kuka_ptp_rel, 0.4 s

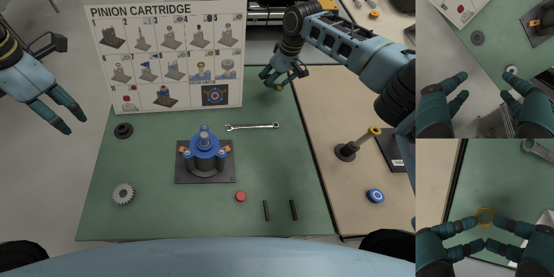R joints 80 29 -87 52 84 -82 -88, 610 -244 41, 0 0 -100, -38 93 0, 19, tips 19 -17 109, 19 18 110, -19 8 105, -19 -8 105. L joints 90 76 -73 126 -79 104 -76, 372 286 216, 0 0 -100, -60 -80 0, 57, tips 19 37 131, 19 -36 131, -19 -37 131, -19 37 131. Torso joints 661. Base. Camera 120 -1 544, 49 -1 -87, -3 -100 0

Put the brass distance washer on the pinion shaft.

R: PTP_REL {A1 1.56, A2 5.36, A3 1.08, A4 22.71, A5 -0.70, A6 -4.38, A7 17.12}
R: GRIP(4.2)
R: SET_index({index_x 0.0, index_y 1.0, index_z -0.3})
R: SET_middle({middle_x 0.0, middle_y 1.3, middle_z 1.0})
R: SET_ring({ring_x 0.0, ring_y -1.4, ring_z 1.0})
L: GRIP(57.6)
